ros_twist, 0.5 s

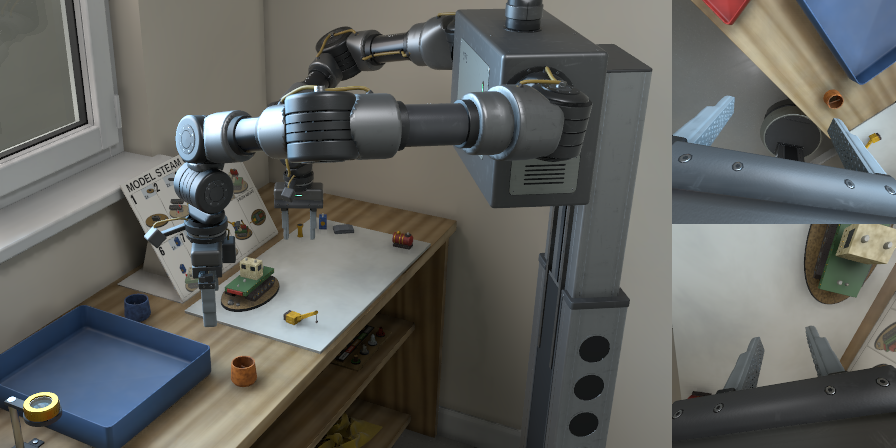R 432 -353 125, 0 0 -100, 100 -10 0, 50. L 612 215 276, 0 0 -100, 0 -100 0, 110. Base. Camera 529 1555 1034, -9 -90 -42, -100 9 0

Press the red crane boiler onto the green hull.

right_twist: {linear: {x: -0.203, y: -0.106, z: -0.011}, angular: {x: 0.00, y: -0.02, z: 0.89}}
right_gripper: {position: 0.050}
left_twist: {linear: {x: 0.000, y: 0.000, z: 0.000}, angular: {x: 0.00, y: 0.00, z: 0.00}}
left_gripper: {position: 0.110}
cmd_vel: {linear: {x: 0.000, y: 0.000}, angular: {z: 0.000}}
